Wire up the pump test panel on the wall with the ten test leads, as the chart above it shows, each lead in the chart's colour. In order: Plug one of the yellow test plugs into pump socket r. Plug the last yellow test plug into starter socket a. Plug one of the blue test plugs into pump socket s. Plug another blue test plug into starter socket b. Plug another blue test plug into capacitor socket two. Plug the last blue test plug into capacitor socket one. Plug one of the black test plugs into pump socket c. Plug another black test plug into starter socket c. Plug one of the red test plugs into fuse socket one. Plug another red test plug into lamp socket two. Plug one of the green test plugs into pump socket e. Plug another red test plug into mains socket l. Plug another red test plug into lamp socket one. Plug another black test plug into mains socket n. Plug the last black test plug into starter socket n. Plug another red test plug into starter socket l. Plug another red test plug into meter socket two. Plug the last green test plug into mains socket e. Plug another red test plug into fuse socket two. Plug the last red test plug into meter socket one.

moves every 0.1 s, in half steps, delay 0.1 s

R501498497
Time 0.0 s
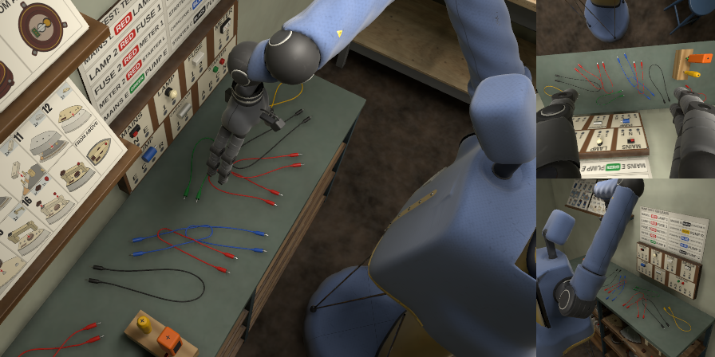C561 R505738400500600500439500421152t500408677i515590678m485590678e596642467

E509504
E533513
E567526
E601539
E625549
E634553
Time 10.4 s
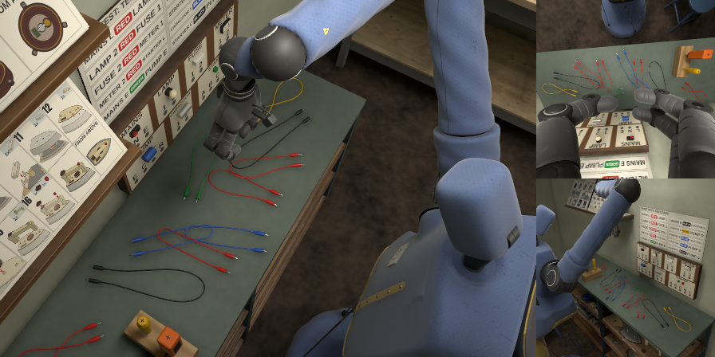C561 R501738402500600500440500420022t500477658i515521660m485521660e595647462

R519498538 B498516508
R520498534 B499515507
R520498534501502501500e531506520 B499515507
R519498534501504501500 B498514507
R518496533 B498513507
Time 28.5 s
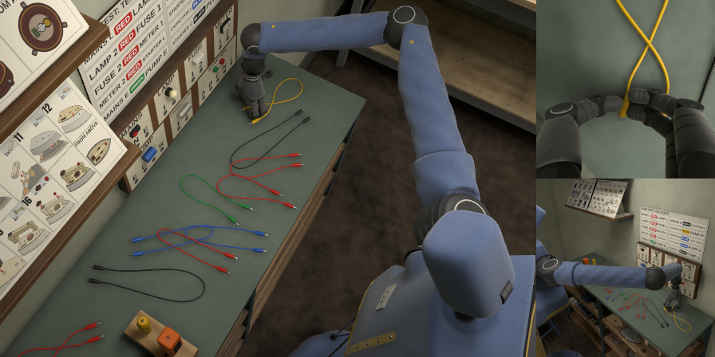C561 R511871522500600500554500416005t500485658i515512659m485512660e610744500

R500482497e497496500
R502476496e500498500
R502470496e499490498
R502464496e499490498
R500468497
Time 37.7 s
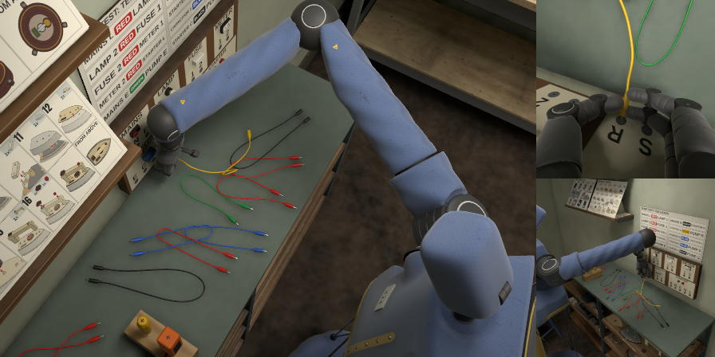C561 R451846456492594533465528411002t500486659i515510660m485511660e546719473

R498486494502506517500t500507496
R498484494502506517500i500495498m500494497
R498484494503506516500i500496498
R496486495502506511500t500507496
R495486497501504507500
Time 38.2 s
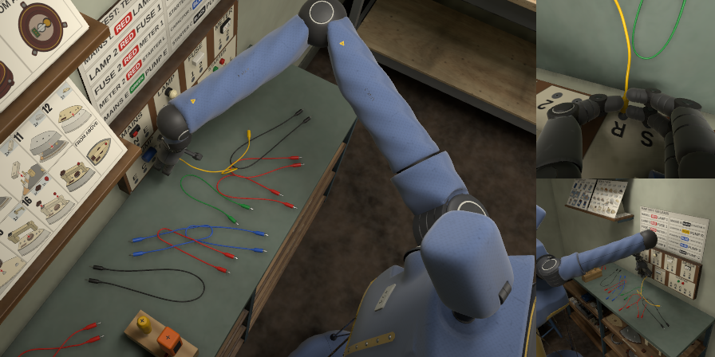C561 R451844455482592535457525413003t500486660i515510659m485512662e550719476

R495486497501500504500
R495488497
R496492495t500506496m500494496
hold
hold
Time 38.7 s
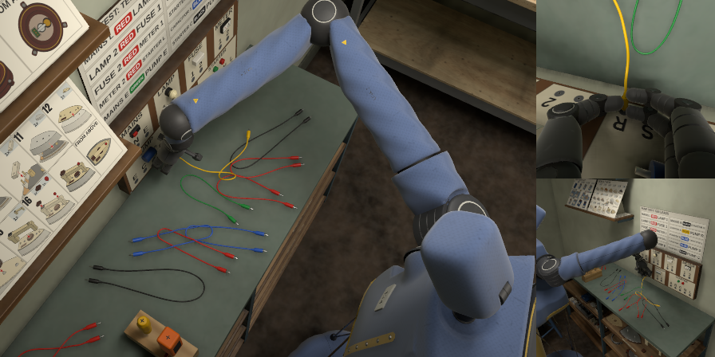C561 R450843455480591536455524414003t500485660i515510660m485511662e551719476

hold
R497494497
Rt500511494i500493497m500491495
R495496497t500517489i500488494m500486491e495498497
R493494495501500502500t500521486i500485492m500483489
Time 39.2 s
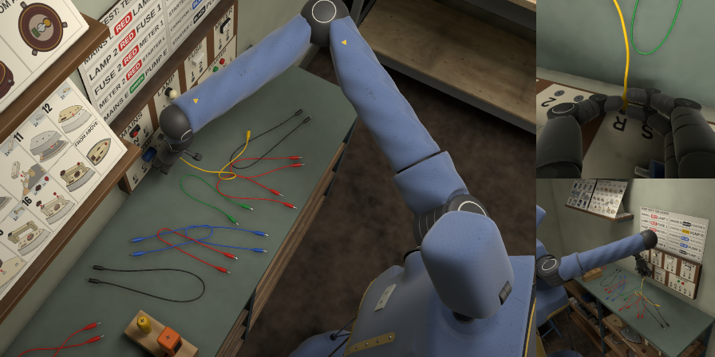C561 R450843455480591536455524414003t500485660i515510660m485511662e550718476

R492492497503500503500
R492492497502498506500t500521485i500485491m500483490
R490492495504496507500t500521485i500482489m500493497
R490490495505496509500
R490492495505496512500
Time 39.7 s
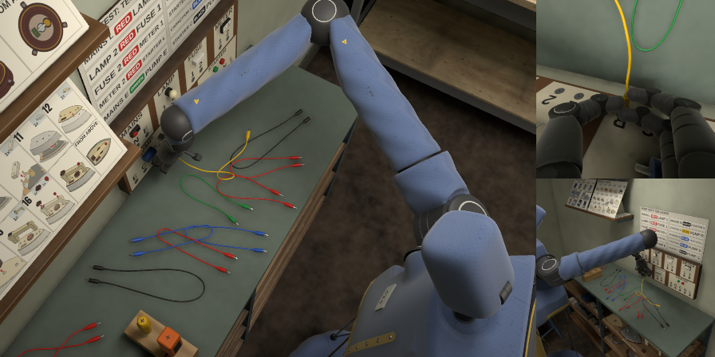C561 R449842456477590538455525414000t500487660i515511661m485499655e551718476

R489494496505496512500
R487494498505496512500
R486496499505496512500
R486496499505496512500
R490496495504496507500
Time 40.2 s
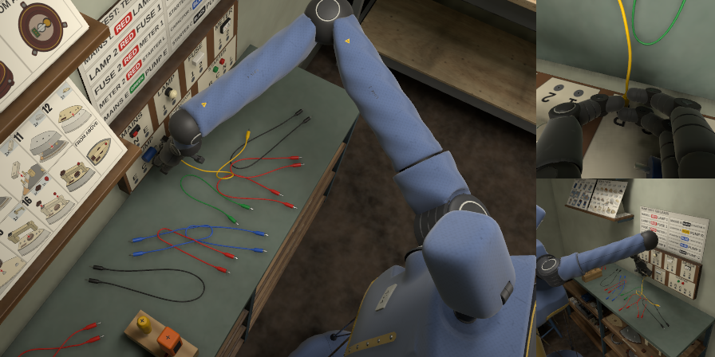C561 R448843456468585541455524414000t500487660i515511661m485499655e554719478

hold
hold
R496496495
R505496496
hold
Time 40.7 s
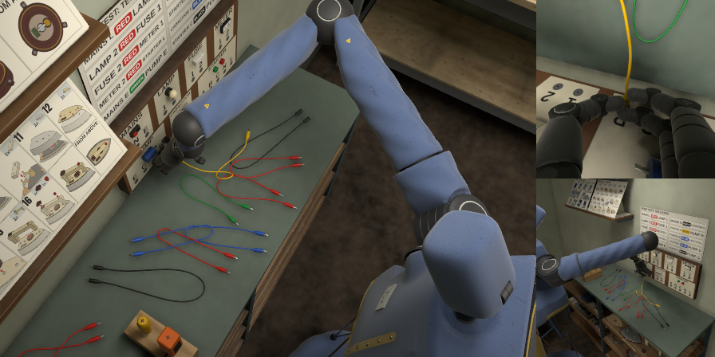C561 R448843457466584542455524414000t500487660i515511661m485499655e554719478

R503496495i500481489m500493496
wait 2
Rt500519486i500484490m500496497
Rt500508493i500494495m500507501
Rt500495497i500506498m500514503
Rt500489499i500511499m500520504
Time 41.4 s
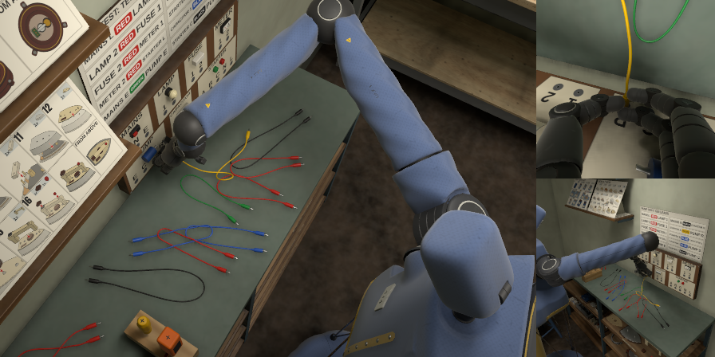C561 R449843457466584541455524414000t500487660i515511661m485501656e555719479

Rt500488500i500512500m500518504
R502496496501500502500t500492501i500508501m500511502
Rt500498500i500502501
hold
Ri500499500
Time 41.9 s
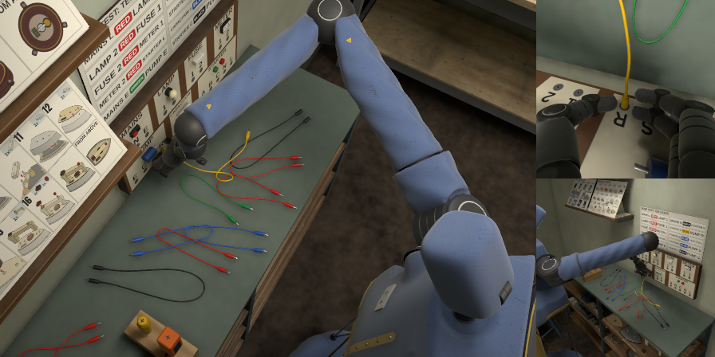C561 R449843456465584542455524414023t500477659i515522661m485521660e555719479

hold
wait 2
R509482489
R518468479
R533458468e517472501
R545458463
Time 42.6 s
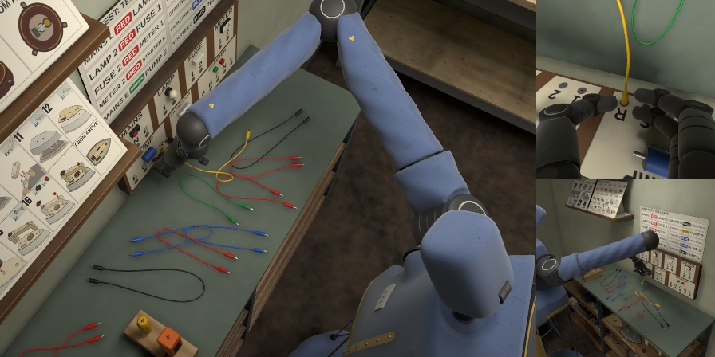C561 R452838453465584542455524414022t500477659i515522660m485521660e557716479

R562460467494508500500
R576472481489518499500
R583494523479536500500e566508533
R584514562470554499500e583524544
R582524585468564496500e589536547
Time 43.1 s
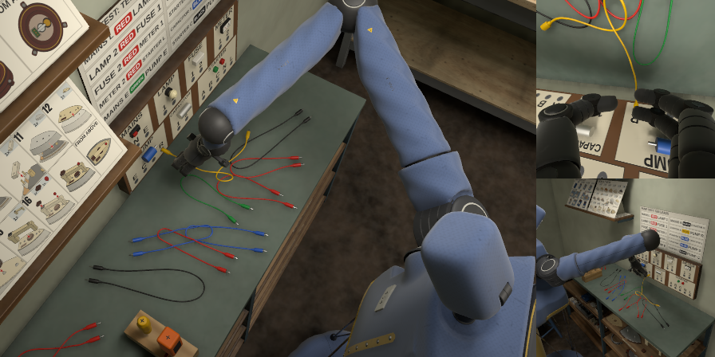C561 R472834455473589537435512425022t500477659i515522660m485522660e572714485

R582528591466564495500e588540543
R580528589468564494500
R583526589468564496500
R583526587470562499500e604550534
R582524585472558501500e603544527
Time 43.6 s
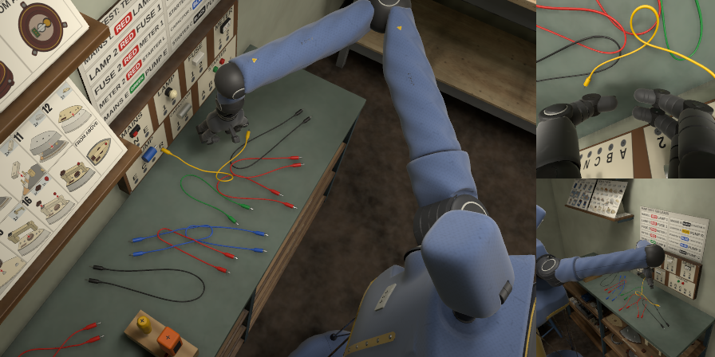C561 R494842479493598519404498472022t500477659i515522660m485522660e598726496

R573522577474552501500
R566522570479548500500
R556524558483540496500
R544526544488532495500
R526530527493520495500
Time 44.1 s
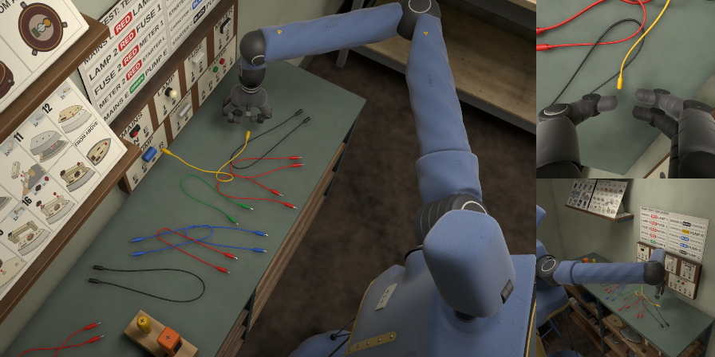C561 R510849496498600502401498513022t500477659i515522660m485522660e616735500

R516532515497512497500e498510501
R507526505499504498500
R503516500
R502508496
hold
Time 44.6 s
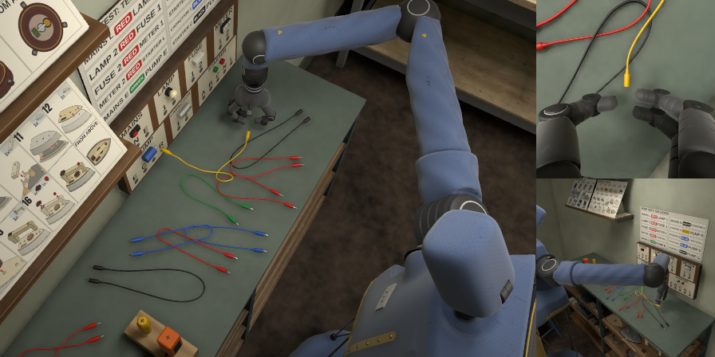C561 R512856498500600500402500518022t500477659i515522660m485522660e616737500

hold
hold
hold
R498508489
R493520480500498500500
R490526474
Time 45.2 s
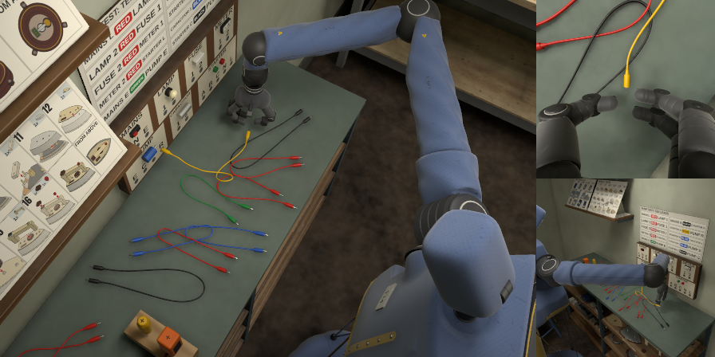C561 R512858497499600500402500518022t500477659i515522660m485522660e614738500

R492528473502498499500
R492528475500496500500
R492528478
R494524487
R493522492
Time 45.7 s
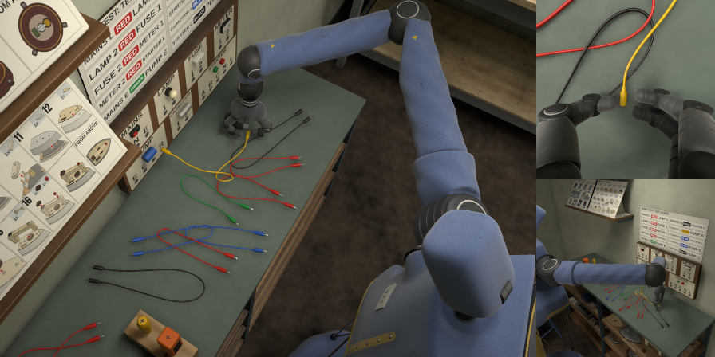C561 R509866491500600500401500516022t500477659i515522660m485522660e609740500

R490516498
R484510500e473500497
R484508500
R489506499
R494506500
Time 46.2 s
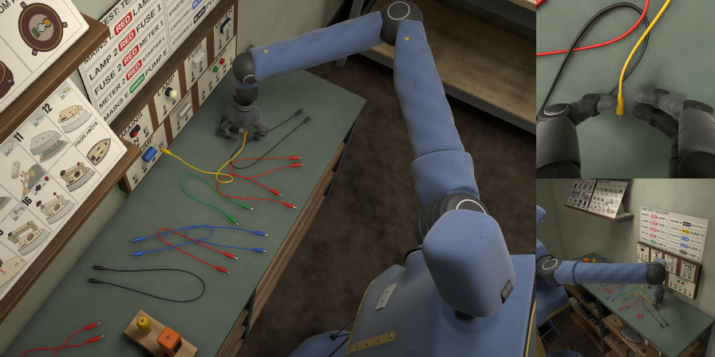C561 R506870491500600500401500516022t500477659i515522660m485522660e605740499

R499504498
R500502497
hold
hold
hold
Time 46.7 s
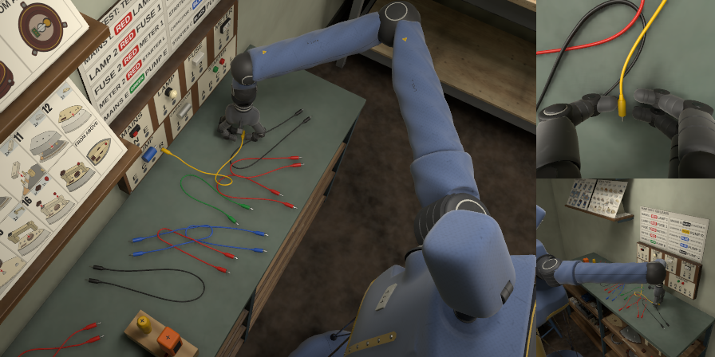C561 R505871491500600500401500516022t500477658i515521660m485521660e604741499

Rt500505500i500495500m500495500
hold
Ri500495500
Rt500503500i500495500m500495500
Rt500503500i500495500
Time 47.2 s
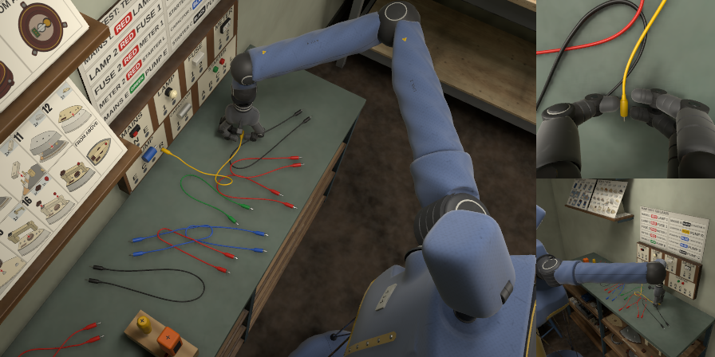C561 R505871491500600500401500516013t500481658i515517660m485517660e604741499

Ri500495500m500496500
Rt500504500i500495500m500496500
Rt500499500i500495500m500501500
Ri500499500
Rt500503499i500498499m500497499
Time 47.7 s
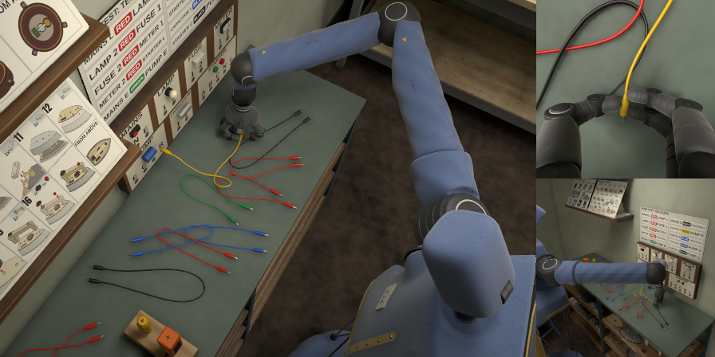C561 R505871491500600500401500516007t500483658i515510660m485513660e604741499

Rt500507497i500496497m500494498
Rt500509496i500494497m500492497
R503494497t500509496
R503488497m500493497
R500480497i500493497
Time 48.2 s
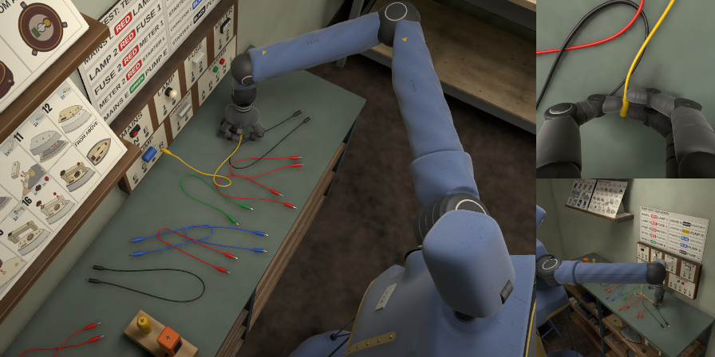C561 R505871492500600500401500516004t500485658i515510659m485512659e604741499

R500476497
R500470497t500508496m500492497
R500466497
R500470497502500499500
R503484497
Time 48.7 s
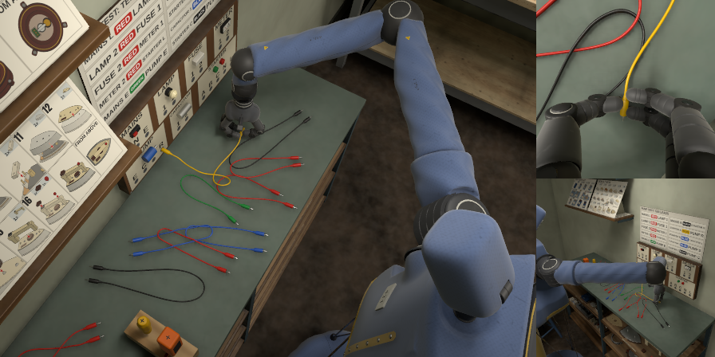C561 R505864491500600500401500516004t500485658i515510660m485512660e606738499

Rt500507497i500494497m500494497
R502498499t500505498i500496498m500496498
Rt500503499i500497499m500497499
R500486497
R502468496500498500500
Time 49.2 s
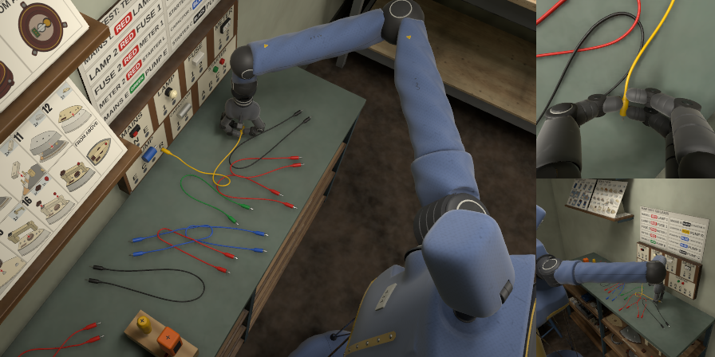C561 R505864491500600500401500516004t500484659i515510660m485512660e606738499

R500448494501490502500e513482499
R499434490504480505500e517476498
R495430486505468506500e520476499
R490436485508456506500e514480498
R478448487512446508500e506482498
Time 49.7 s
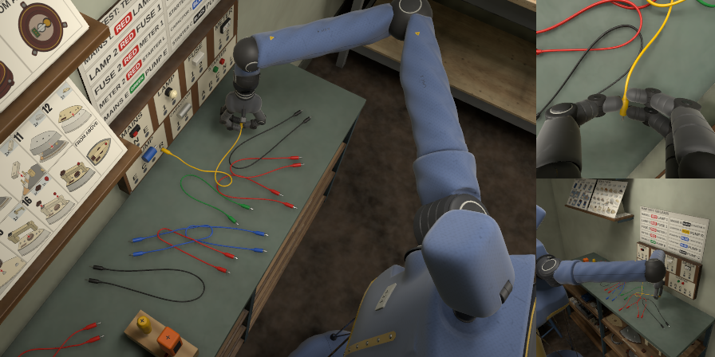C561 R504849490496600503400496497004t500484659i515510660m485512661e611732499

R465466491514440509500e495488497
R459480496515436508500e497496500
R463488500516434510500e503500500
R482486507518434508500e527502503
R509480516519434507500
